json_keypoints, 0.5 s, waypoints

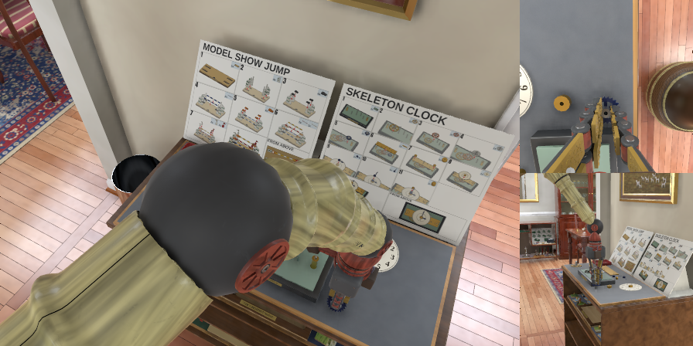R 585 -237 60, 1 0 -100, -100 2 -1, 11. Base. Camera 200 -225 895, 58 27 -77, 44 -90 1
{"arm": {"points": [584.5, -237.2, 179.8, 600.9, -237.3, 59.9, 569.6, -236.6, 59.7]}, "base": [0.0, 0.0, 0.000]}

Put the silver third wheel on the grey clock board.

{"arm": {"points": [585.0, -237.1, 178.6, 609.5, -237.4, 58.8, 562.1, -236.4, 58.5]}, "base": [0.1, 0.0, 0.000]}
